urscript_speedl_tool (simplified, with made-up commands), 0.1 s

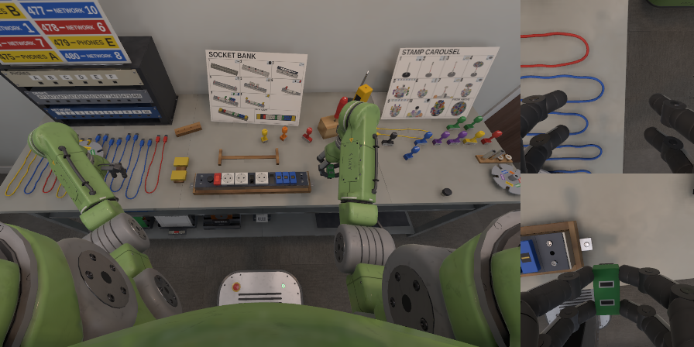R 246 653 381, 1 100 0, 100 -1 -6, 18, tips 18 -18 145, 18 16 145, -18 17 146, -18 -17 146. L -499 672 326, 0 100 0, -1 0 -100, 74, tips 18 45 146, 18 -45 147, -18 -45 147, -18 45 147. Base. Camera 798, 0 87 49, 100 0 0

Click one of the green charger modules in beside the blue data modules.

right: speedl(in_tool([0.011, -0.279, 0.013, -0.01, 0.00, -0.09]), a=5)
right: rq_move(249)
right: set_thumb([0.000, 0.000, 0.000])
right: set_index([0.000, 0.000, 0.000])
right: set_middle([0.000, 0.000, 0.000])
right: set_ring([0.000, 0.000, 0.000])
left: speedl(in_tool([0.000, 0.000, 0.000, 0.00, 0.00, 0.00]), a=5)
left: rq_move(105)
left: set_thumb([0.000, 0.000, 0.000])
left: set_index([0.000, 0.000, 0.000])
left: set_middle([0.000, 0.000, 0.000])
left: set_ring([0.000, 0.000, 0.000])
set_base([0.000, 0.000, 0.00])
